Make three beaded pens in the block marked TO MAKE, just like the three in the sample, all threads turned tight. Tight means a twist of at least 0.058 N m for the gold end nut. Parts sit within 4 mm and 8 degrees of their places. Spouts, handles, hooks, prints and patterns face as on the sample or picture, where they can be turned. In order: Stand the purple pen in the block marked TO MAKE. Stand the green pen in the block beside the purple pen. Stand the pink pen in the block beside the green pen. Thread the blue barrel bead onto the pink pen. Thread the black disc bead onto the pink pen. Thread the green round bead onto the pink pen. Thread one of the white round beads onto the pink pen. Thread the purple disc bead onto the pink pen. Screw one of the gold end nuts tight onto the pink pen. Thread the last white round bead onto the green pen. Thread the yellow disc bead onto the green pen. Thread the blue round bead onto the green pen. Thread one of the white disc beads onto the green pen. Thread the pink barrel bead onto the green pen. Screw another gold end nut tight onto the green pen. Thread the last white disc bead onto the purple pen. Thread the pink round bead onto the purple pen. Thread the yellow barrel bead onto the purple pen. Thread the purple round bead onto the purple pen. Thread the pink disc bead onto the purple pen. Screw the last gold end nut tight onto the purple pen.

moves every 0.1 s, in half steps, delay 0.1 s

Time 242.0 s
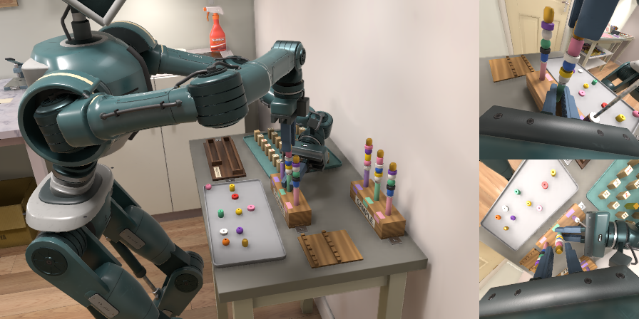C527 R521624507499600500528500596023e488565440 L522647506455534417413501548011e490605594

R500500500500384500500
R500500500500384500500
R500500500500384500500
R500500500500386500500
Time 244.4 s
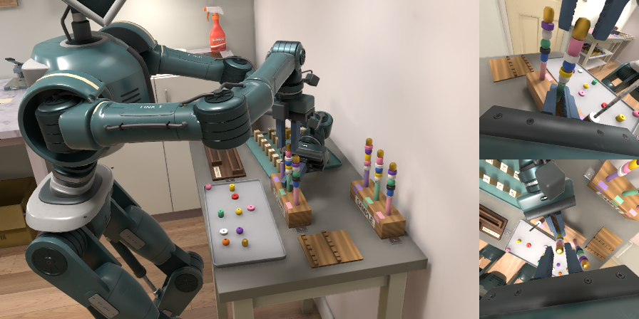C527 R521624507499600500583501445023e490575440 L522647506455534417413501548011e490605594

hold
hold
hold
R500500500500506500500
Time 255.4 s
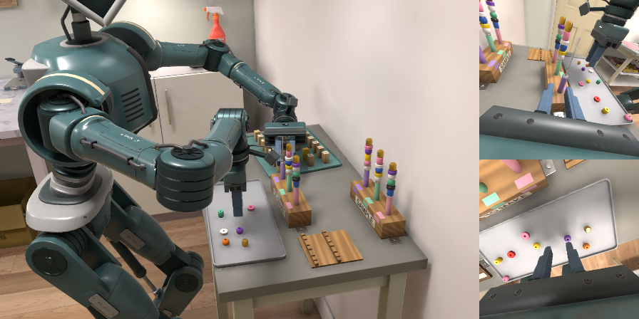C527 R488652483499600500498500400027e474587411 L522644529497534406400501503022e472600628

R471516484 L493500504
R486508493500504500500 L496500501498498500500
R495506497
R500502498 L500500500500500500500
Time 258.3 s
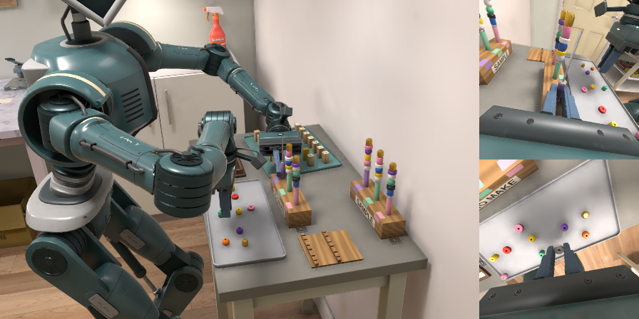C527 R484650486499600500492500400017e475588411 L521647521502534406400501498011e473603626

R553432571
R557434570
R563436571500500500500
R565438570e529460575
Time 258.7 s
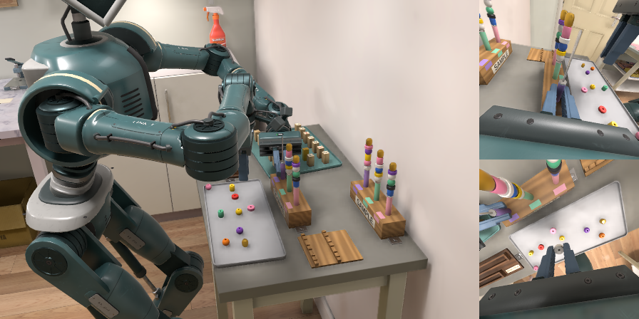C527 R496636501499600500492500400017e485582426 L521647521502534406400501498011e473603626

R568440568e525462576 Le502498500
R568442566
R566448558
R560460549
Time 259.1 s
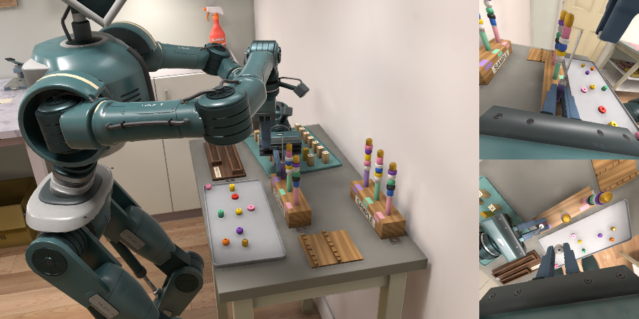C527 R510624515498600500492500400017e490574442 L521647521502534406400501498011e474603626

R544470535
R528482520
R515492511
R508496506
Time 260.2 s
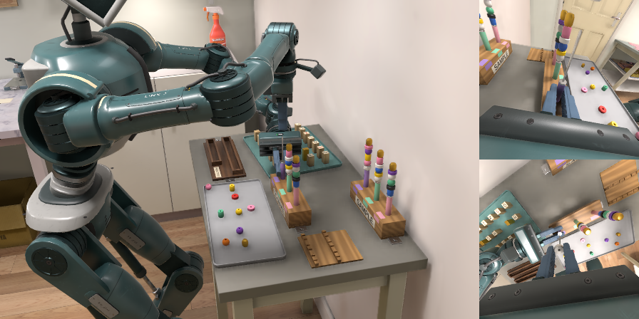C527 R519618522499600500492500400017e492571454 L521647521502534406400501498011e474603626

hold
hold
R498512499
R495522497
R497526497
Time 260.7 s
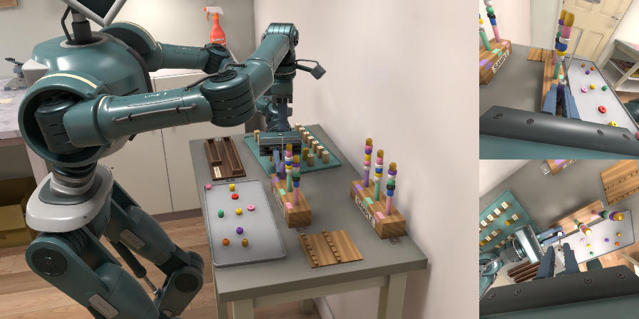C527 R519619522499600500492500400017e492571454 L521647521502534406400501498011e474603626

R500524498
R500522500
R500524500
R500536500
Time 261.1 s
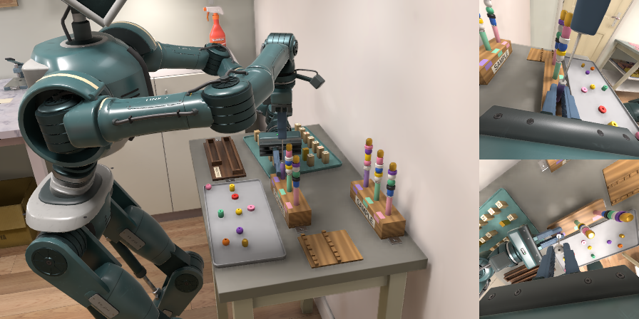C527 R519624522499600500492500400017e492574453 L521647521502534406400501498011e474603626

R500548500
R500556500
R500554500
R500544500
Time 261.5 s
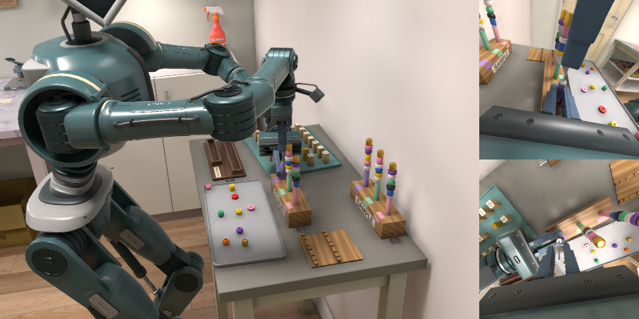C527 R519633522499600500492500400017e492579453 L521647521502534406400501498011e474603626

R500532500
R500518500
hold
hold
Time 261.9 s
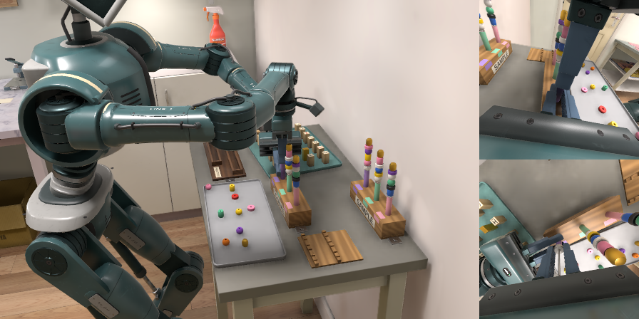C527 R519641522499600500492500400018e492582453 L521647521502534406400501498011e474603626

R500500500500500500510
R500500500500500500509
hold
hold
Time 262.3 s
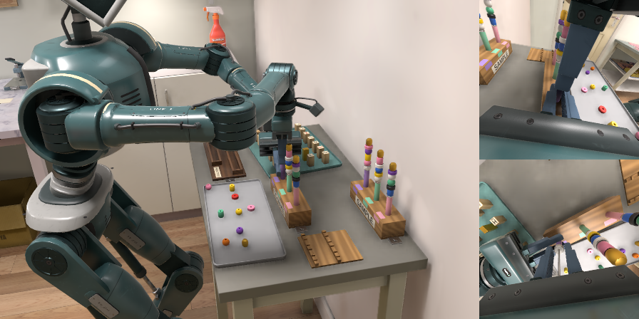C527 R519641522499600500492500400027e492582453 L521647521502534406400501498011e474603626

R498500500
R488498501
R473498500
R451502502
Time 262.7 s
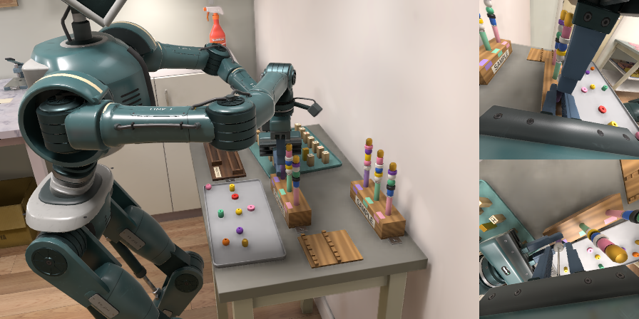C527 R517640522499600500492500400026e492582453 L521647521502534406400501498011e474603626

R431508503
R413516505
R405524507
R403528510
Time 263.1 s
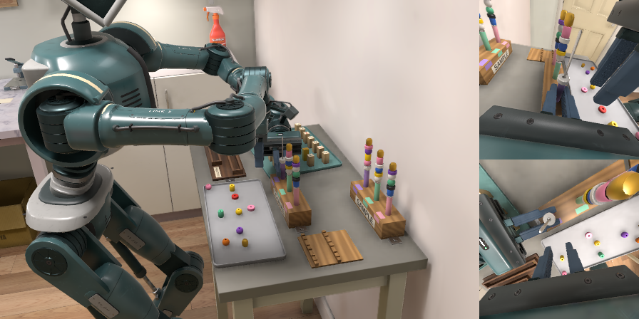C527 R502643523499600500492500400026e492583450 L521647521502534406400501498011e474603626

R404530511
R406532513
R411534514
R426532516
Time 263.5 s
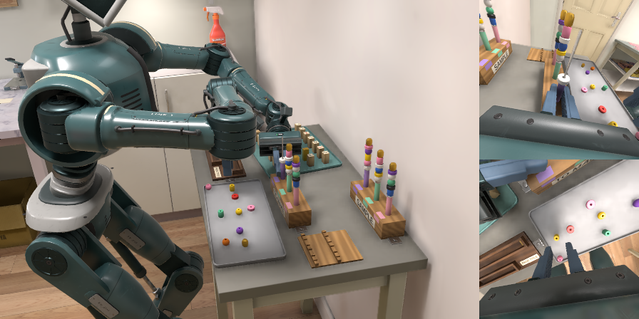C527 R482649525500600500491500400026e492587452 L521647521502534406400501498011e474603626

R442528516
R462520512
R477514508
R489508505
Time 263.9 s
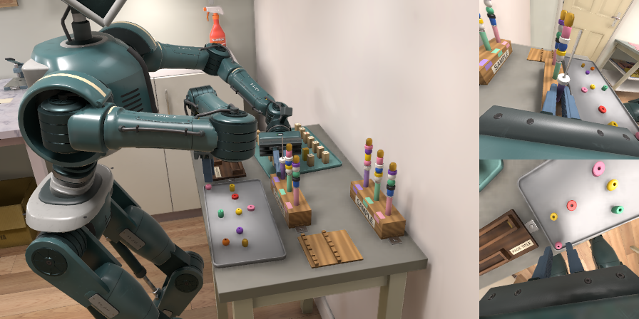C527 R471654528499600500491500400026e492591457 L521647521502534406400501498011e474603626

R495504503
hold
hold
hold
R500512500
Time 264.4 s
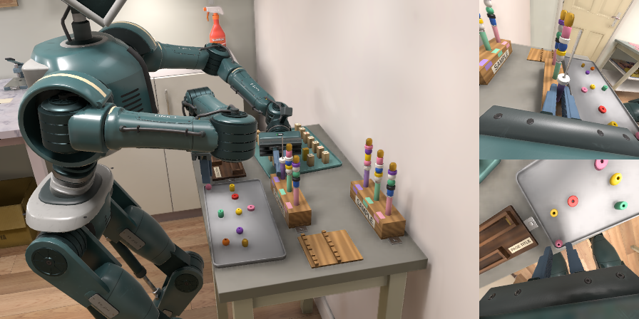C527 R470655529499600500491500400026e492591459 L521647521502534406400501498011e474603626

R500522500
R500526500
R500522500
R500516500
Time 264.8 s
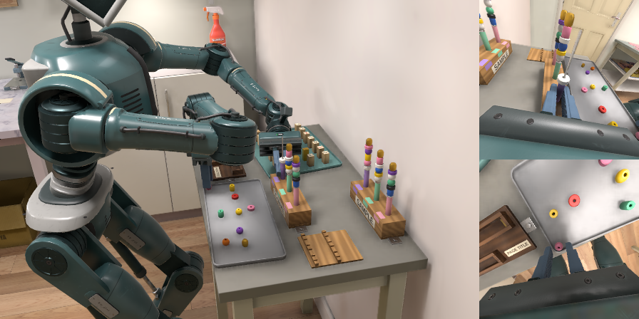C527 R470659529499600500491500400026e492593459 L521647521502534406400501498011e474603626

R500510500
hold
hold
hold
R500500500500500500484
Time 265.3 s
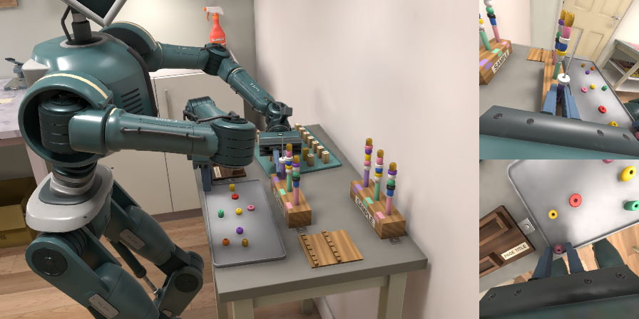C527 R470661529499600500491500400026e492595459 L521647521502534406400501498011e474603626

hold
hold
hold
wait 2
R500492500
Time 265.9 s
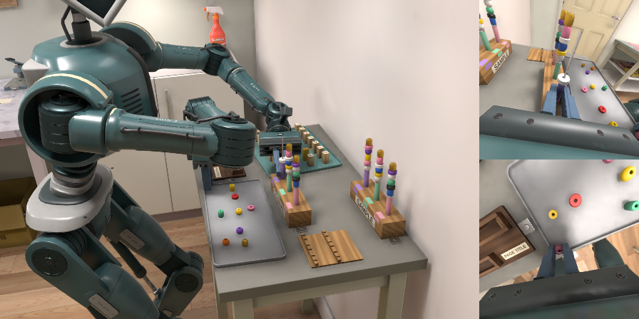C527 R470661529499600500491500400015e492595459 L521647521502534406400501498011e474603626

R500480500
R509460496
R526440489
R548426486
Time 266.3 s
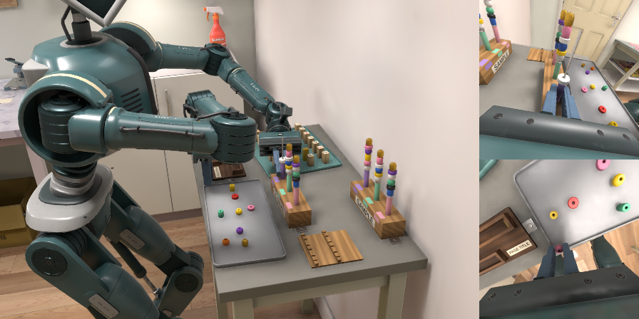C527 R471655528499600500492500400015e492592458 L521647521502534406400501498011e474603626

R564424484
R574426484
R579430487
R583434488
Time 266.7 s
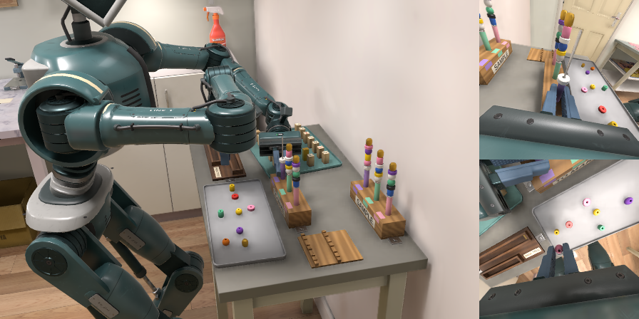C527 R485640525499600500492500400015e492583452 L521647521502534406400501498011e474603626

R584436489
R586438489
R589442492
R585448495
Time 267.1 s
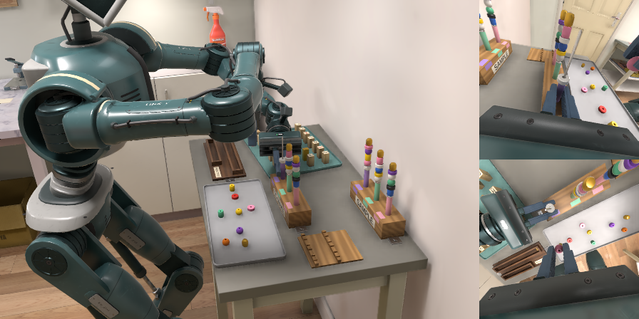C527 R503626523499600500492500400015e492576449 L521647521502534406400501498011e474603626

R575456496
R557468496
R537480499
R520490499
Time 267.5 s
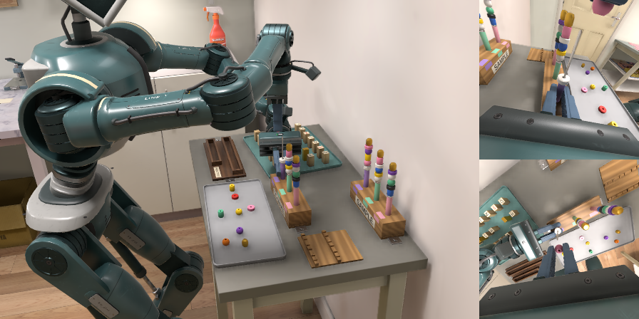C527 R517618522499600500492500400015e492572453 L521647521502534406400501498011e474603626

R510494500
hold
hold
R500500500
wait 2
R498510500
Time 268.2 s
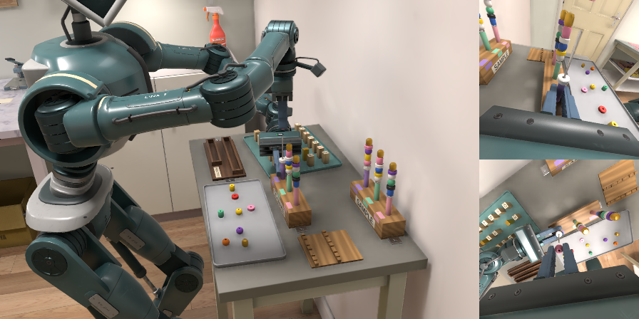C527 R519617522499600500492500400015e492571454 L521647521502534406400501498011e474603626

R496520501
R498526500
R498524500
R498520500
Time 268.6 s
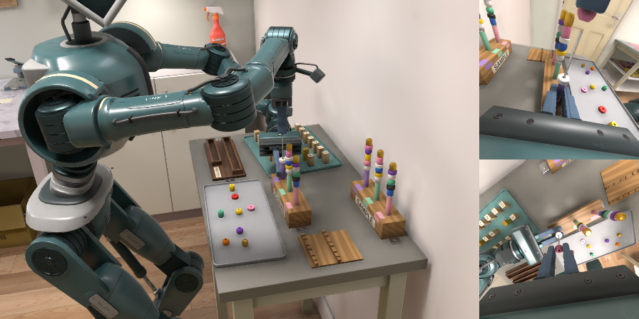C527 R519621522499600500492500400015e492573453 L521647521502534406400501498011e474603626

R500522500
R500532500
R500542500
R500548500
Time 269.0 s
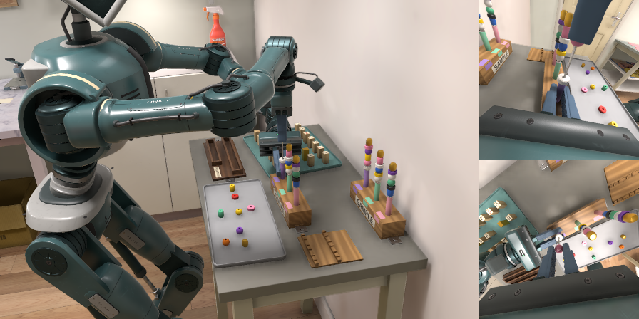C527 R519627522499600500492500400015e492575453 L521647521502534406400501498011e474603626

R500550500
R500542500
R500530500
R500514500
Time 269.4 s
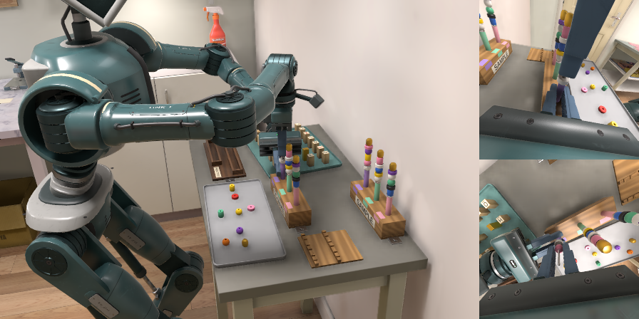C527 R519636522499600500492500400015e492581453 L521647521502534406400501498011e474603626

hold
R500500500
hold
R500500500500500500510
R500500500500500500509
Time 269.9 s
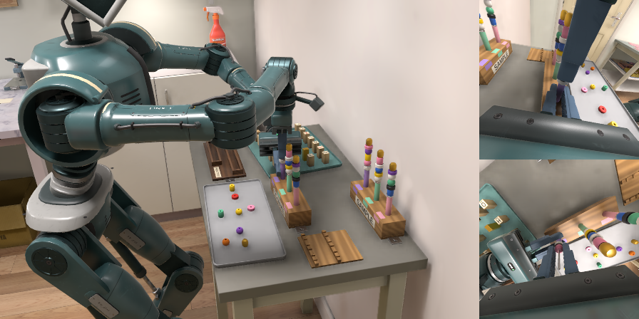C527 R519637522499600500492500400015e492581453 L521647521502534406400501498011e474603626

hold
hold
R498500500
R490498500
R476500502
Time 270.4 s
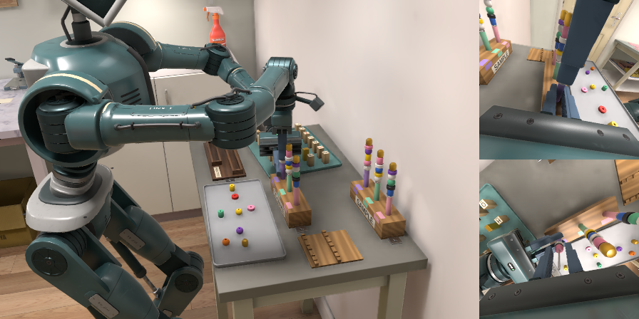C527 R519637522499600500492500400024e492581453 L521647521502534406400501498011e474603626

R456510505
R438524507
R428540508
R424550511
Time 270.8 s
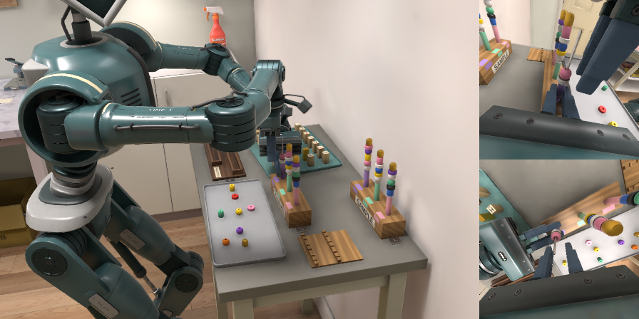C527 R510639523499600500492500400024e492583451 L521647521502534406400501498011e474603626

R422556511
R424556511
R434546508
R450534506
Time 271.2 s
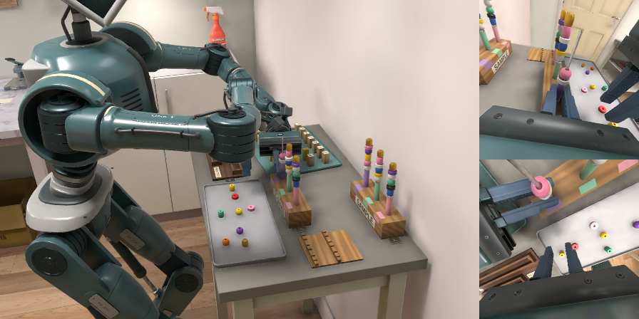C527 R494651525499600500491500400024e492589451 L521647521502534406400501498011e474603626

R466524504
R480514503
R490508502
R496504501
